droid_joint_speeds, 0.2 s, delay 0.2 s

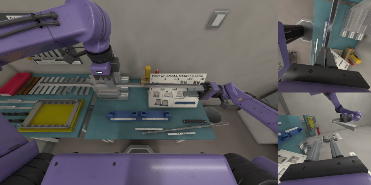R joints 124 94 42 113 21 -83 12, 398 -244 1069, 0 100 0, 0 0 100, 36. L joints 132 42 83 115 -13 -119 22, 367 111 1161, 0 0 -100, 100 -2 0, 10. Torso joints 744. Base. Head 0 55. Camera 122 0 1449, 57 0 -82, 0 -100 0

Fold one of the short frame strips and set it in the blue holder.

[0.00, 0.02, 0.01, 0.02, -0.02, 0.01, 0.01, 0.61, -0.53, 0.20, -0.01, 0.33, -0.72, 0.38, -0.11, 1.00, -0.001, 0.000, 0.000, 0.00, 0.00, 0.00]
